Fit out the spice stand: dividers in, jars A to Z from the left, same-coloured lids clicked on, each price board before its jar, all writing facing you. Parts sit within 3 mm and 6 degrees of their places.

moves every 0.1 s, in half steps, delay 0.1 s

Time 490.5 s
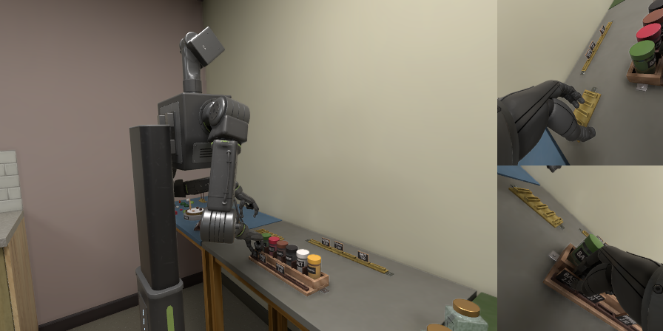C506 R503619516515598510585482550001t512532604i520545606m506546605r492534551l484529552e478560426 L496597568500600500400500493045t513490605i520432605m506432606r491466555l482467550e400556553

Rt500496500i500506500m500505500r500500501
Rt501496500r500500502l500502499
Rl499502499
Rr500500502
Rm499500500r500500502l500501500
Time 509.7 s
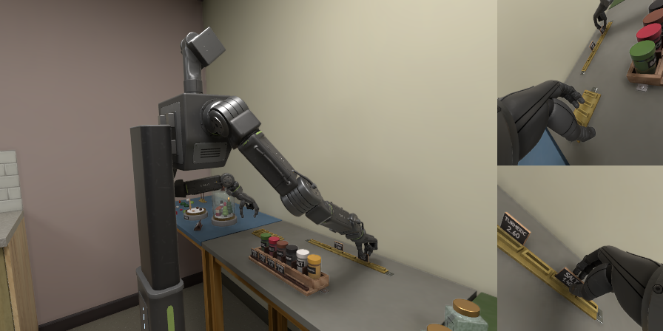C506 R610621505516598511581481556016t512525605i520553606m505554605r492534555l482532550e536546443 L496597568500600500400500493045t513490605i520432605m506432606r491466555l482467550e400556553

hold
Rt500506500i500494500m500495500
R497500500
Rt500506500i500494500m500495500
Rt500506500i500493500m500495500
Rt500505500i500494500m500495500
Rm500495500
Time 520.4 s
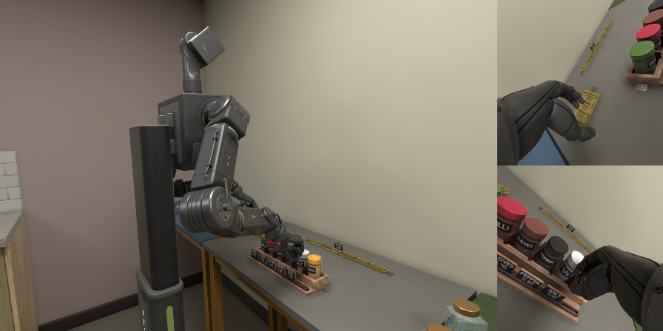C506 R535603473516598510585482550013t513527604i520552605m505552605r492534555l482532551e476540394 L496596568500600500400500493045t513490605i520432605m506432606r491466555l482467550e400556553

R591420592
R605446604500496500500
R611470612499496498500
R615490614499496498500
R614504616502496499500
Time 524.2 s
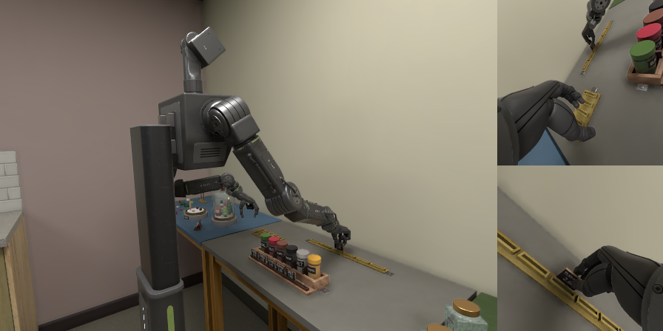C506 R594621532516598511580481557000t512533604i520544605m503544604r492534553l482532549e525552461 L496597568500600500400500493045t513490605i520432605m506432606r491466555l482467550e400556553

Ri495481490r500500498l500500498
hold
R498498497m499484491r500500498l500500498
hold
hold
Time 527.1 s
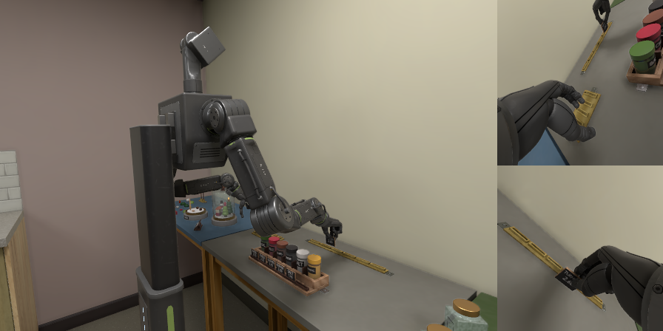C506 R577605509520597513580476556000t513534603i520544605m505545605r492535547l484529551e512556426 L496597568500600500400500493045t513490605i520432605m506432606r491466555l482467550e400556553

R409446381504500495500
R411452384
R414460387502502496500e422432386
R417470392e421428400
R421480397
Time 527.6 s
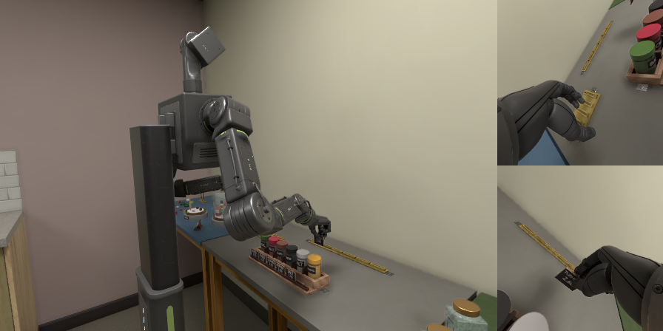C506 R560595486523596516579473555000t513534603i520544605m505545605r492535547l484529551e497546401 L496597568500600500400500493045t513490605i520432605m506432606r491466555l482467550e400556554

R426494403500500500500
R432510408498500501500
R441528419497500502500
R449542433496500505500
R461554449495500506500
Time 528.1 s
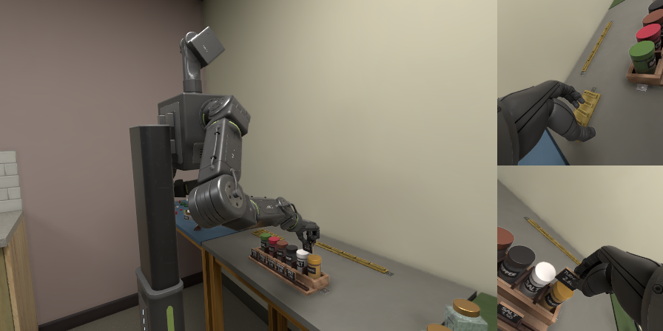C506 R546594467523596516579472554000t513534603i520544605m505545605r492535547l484529551e481533387 L496596568500600500400500493045t513490605i520432605m506432606r491466555l482467550e400556554

R472562463495500506500
R482562476495500506500
R489562486495500506500
R494556492495502506500
R498550497496500505500
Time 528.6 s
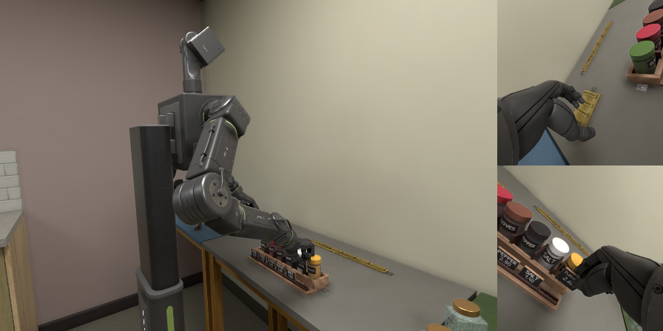C506 R540605460519597513580477555000t513534603i520544605m505545605r492535547l484529551e475533387 L496596568500600500400500493045t513490605i520432605m506432606r491466555l482467550e400556553

R499534498
R500520500
hold
hold
hold
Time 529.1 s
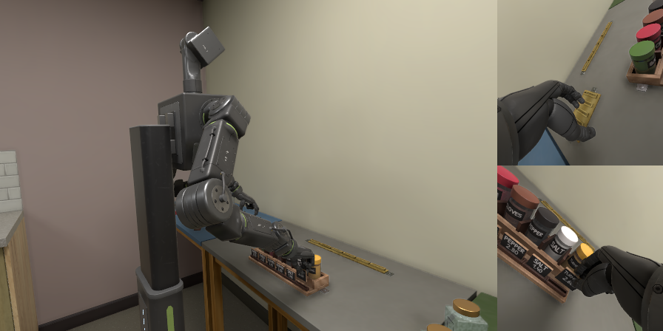C506 R540612459517598511581480555000t513534603i520544605m505545605r492535547l484529551e475536390 L496596568500600500400500493045t513490605i520432605m506432606r491466555l482467550e400556553

hold
hold
R498500501
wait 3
R501514504497502502500
R503526508
R503530508498502504500
R502524506
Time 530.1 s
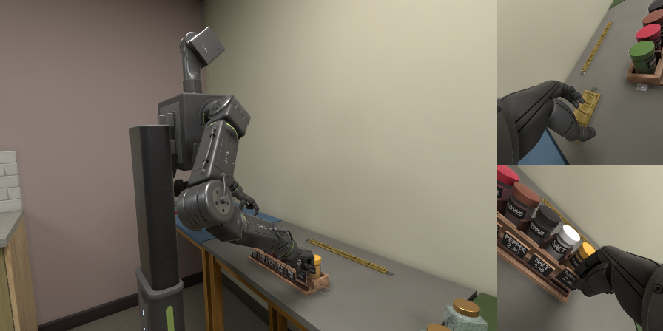C506 R540614460516598510581481555000t513534603i520544605m505545605r492535547l484529551e476537391 L496596568500600500400500493045t513490605i520432605m506432606r491466555l482467550e400556553

hold
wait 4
R500500500
hold
hold
R499500498497500500500
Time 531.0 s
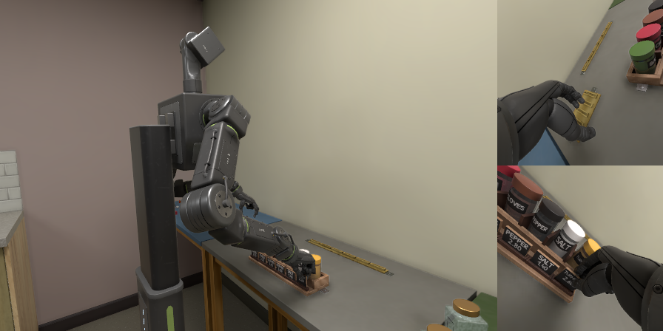C506 R540617461515598510582482555000t513534603i520544605m505545605r492535547l484529551e477539392 L496596568500600500400500493045t513490605i520432605m506432606r491466555l482467550e400556553

R500500497
R500500497496500501500
R500502500498500501500
R500504500
R500508500
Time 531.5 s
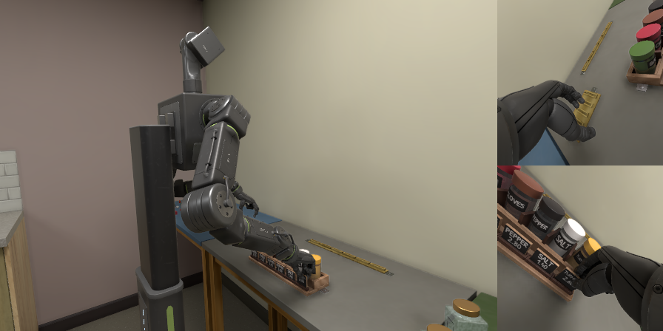C506 R540617460514599508582483555000t513534603i520544605m505545605r492535547l484529551e477539392 L496596568500600500400500493045t513490605i520432605m506432606r491466555l482467550e400556553

R500510500
R500512500
R498510501
hold
R498504501
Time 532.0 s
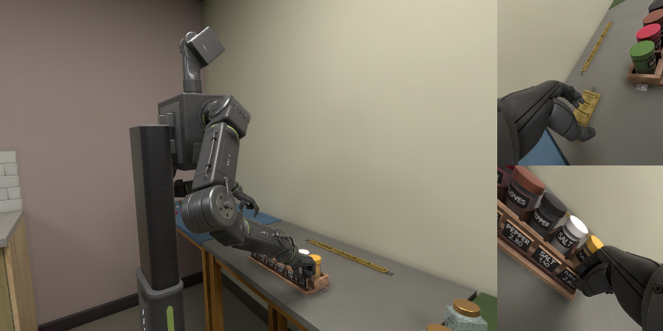C506 R541619460514599509582483555000t513534603i520544605m505545605r492535547l484529551e477540393 L496596568500600500400500493045t513490605i520432605m506432606r491466555l482467550e400556553

hold
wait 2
Rt503526487i496485493m499488493l500500501
R499502498t501509497i499495498m500496498
Rt500499500i500501500m501500500l501500500
Rt500499500m501501500l500500499
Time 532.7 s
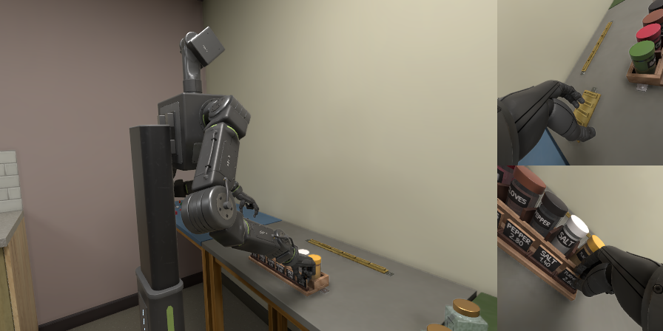C506 R540620460514599509582483555000t513533604i521545606m505545605r492535547l484529551e477540394 L496596568500600500400500493045t513490605i520432605m506432606r491466555l482467550e400556553

Rt500499500i500502500m500502500
R500502500t500498500i500502500m500502500
Rt500496500i499506500m500505500r500500501l500501500
Rt500495500r500499503
Rt500497500
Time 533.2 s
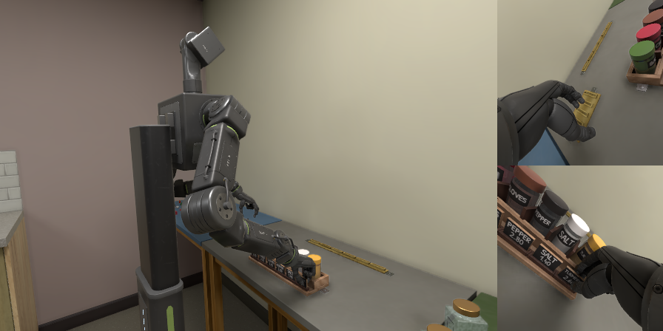C506 R540620460514599509582483555007t513529604i520549606m506549605r492535548l483529550e477540394 L496596568500600500400500493045t513490605i520432605m506432606r491466555l482467550e400556553

Ri500501500r500499506l500501500
hold
Rl500501500
Rr500500502l500501500
Rr500500502l500501500
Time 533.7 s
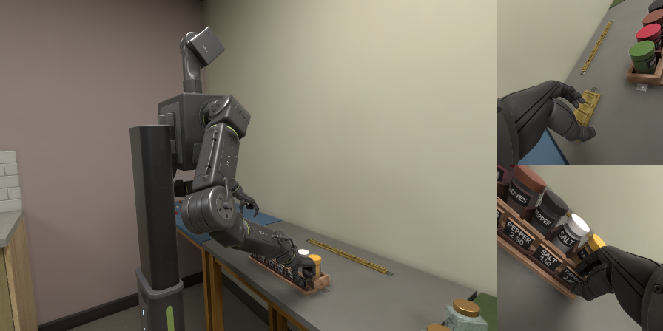C506 R540620460514599509582483555012t513527604i520552606m506551605r492534554l483531550e477540394 L496596568500600500400500493045t513490605i520432605m506432606r491466555l482467550e400556553

Rl500501500
Rl500501500
Rl500501500
hold
hold
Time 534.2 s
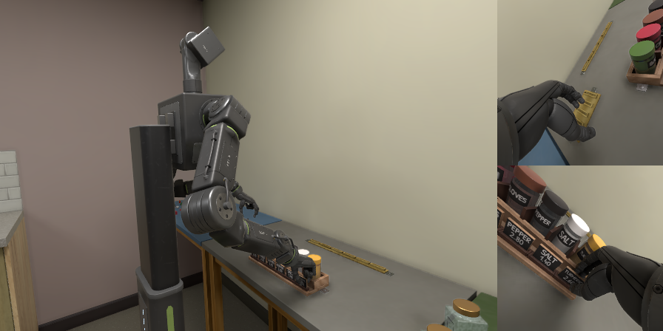C506 R540620460514599509582483555012t513527604i520552606m506551605r492534556l482532550e477540394 L496596568500600500400500493045t513490605i520432605m506432606r491466555l482467550e400556553

hold
Re474510515
Re452518529
Re437524543
Re437524549
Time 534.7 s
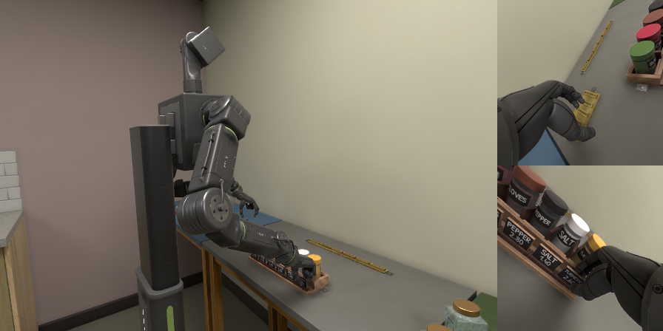C506 R541620460514599509582484555012t513527604i520552606m506551605r492534556l482532550e474542395 L496596568500600500400500493045t513490605i520432605m506432606r491466555l482467550e400556553

Re437524553
Re439524559
Re440524566
Re442524575
R497488500e449516565
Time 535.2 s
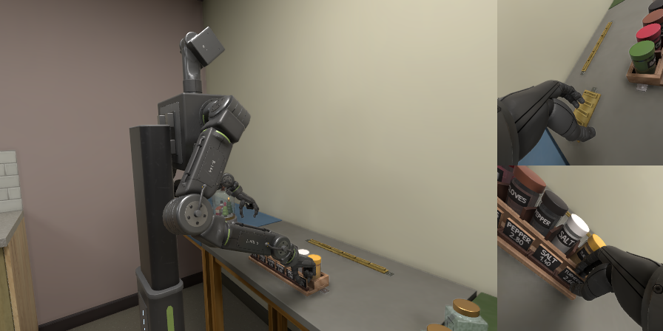C506 R541620460514599509582483555012t513527604i520552606m506551605r492534556l482532550e462546406 L496596568500600500400500493045t513490605i520432605m506432606r491466555l482467550e400556553

R496472498e459506542
R501450492498488501500
R513432480495472504500
R528414464492448506500
R538398448489424511500e673386315
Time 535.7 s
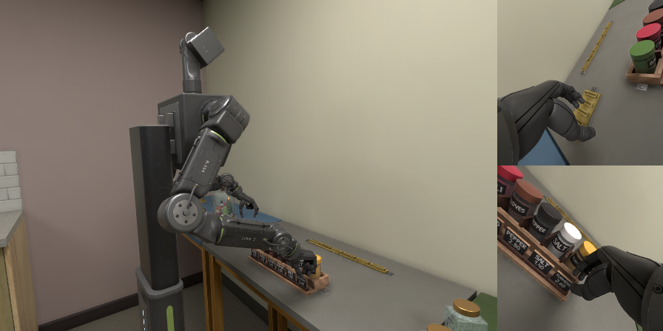C506 R541612459513599508577485561012t513527604i520552606m506551605r492534556l482532550e457546409 L495597569500600500400500493045t513490605i520432605m506432606r491466555l482467550e400556553

R545390443485410514500
R546388445483406513500e715330360
R540406457486416511500e662368422
R530432470489434509500e597426469
R519458483494454505500e547472492
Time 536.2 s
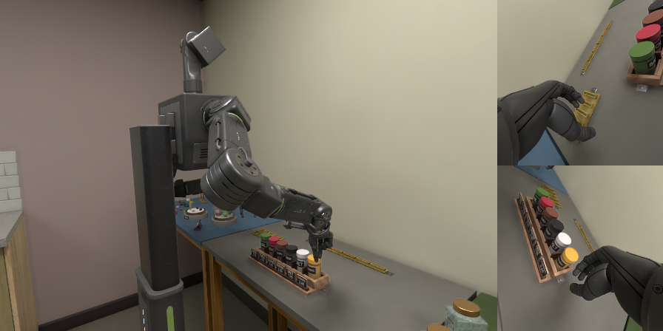C506 R549593447502600502533497594012t513527604i520552606m506551605r492534556l482532550e491521379 L496596568500600500400500493045t513490605i520432605m506432606r491466555l482467550e400556553

hold
hold
hold
hold
hold
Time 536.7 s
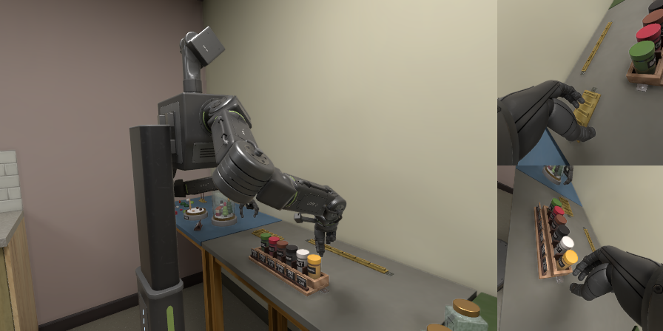C506 R551589446500600501518499598012t513527604i520552606m506551605r492534556l482532550e497518378 L496596568500600500400500493045t513490605i520432605m506432606r491466555l482467550e400556553

hold
hold
hold
hold
hold
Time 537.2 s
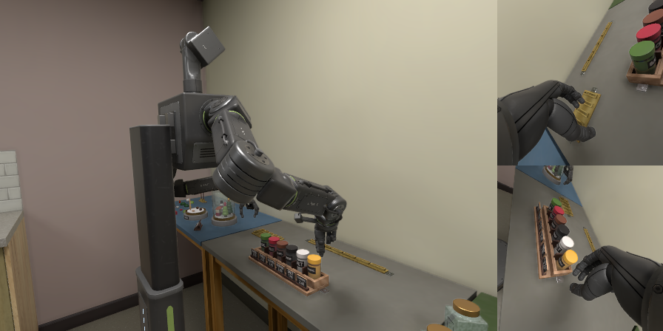C506 R551589446500600500518499598012t513527604i520552606m506551605r492534556l482532550e497518378 L496596568500600500400500493045t513490605i520432605m506432606r491466555l482467550e400556553

hold
hold
hold
hold
hold
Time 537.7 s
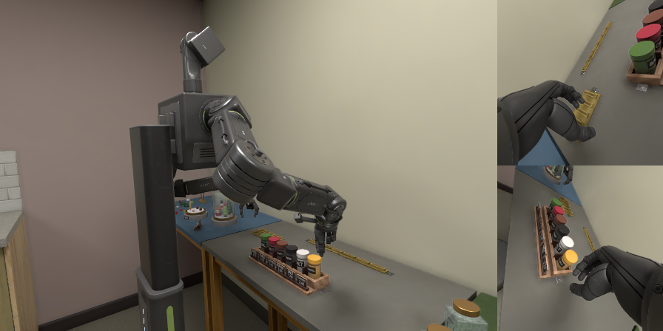C506 R551589445500600500519499598012t513527604i520552606m506551605r492534556l482532550e497518378 L496596568500600500400500493045t513490605i520432605m506432606r491466555l482467550e400556553

done
